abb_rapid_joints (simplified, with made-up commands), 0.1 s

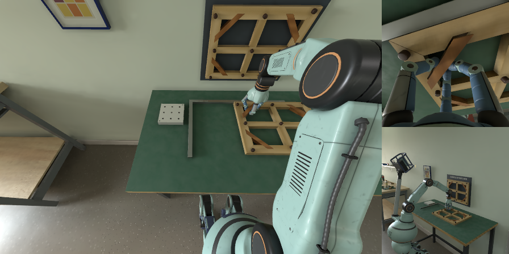R joints 10 28 85 -1 58 125, 516 -109 28, -4 -4 -100, -70 -71 6, 15, tips 0 -22 146, 8 9 143, -8 9 143. Torso joints 183. Base. Camera 49 211 560, 55 1 -83, 1 -100 0
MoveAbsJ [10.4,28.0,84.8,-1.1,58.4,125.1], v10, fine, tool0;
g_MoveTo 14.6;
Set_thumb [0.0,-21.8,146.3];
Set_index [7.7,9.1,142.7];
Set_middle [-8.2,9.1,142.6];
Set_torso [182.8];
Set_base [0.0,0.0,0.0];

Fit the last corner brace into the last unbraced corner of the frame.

MoveAbsJ [10.3,28.4,84.9,-1.5,57.8,125.5], v50, fine, tool0;
g_MoveTo 0.5;
Set_thumb [0.0,-10.8,141.3];
Set_index [5.7,2.1,140.7];
Set_middle [-5.3,2.1,140.5];
